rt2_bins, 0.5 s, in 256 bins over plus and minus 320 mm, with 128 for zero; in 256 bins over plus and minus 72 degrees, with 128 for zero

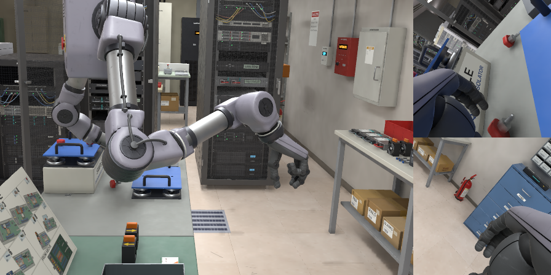R 429 -380 302, 0 0 -100, 100 0 0, 31, tips 15 24 125, 22 69 125, 5 69 125, -11 40 66, -27 37 59. L 111 495 55, -35 11 -93, 21 -96 -19, 44, tips 15 -17 124, 23 -77 125, 5 -76 125, -11 -40 66, -27 -38 59. Base. Camera -119 -1337 668, 32 92 -23, 95 -32 4

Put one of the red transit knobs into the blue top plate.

0 128 128 128 128 128 128 173 128 128 128 128 128 128 128 128 128 128 128 128 128 128 128 125 128 117 128 128 128 139 128 128 128 128 128 128 128 128 128 128 128 128 128 128 128 128 128 128
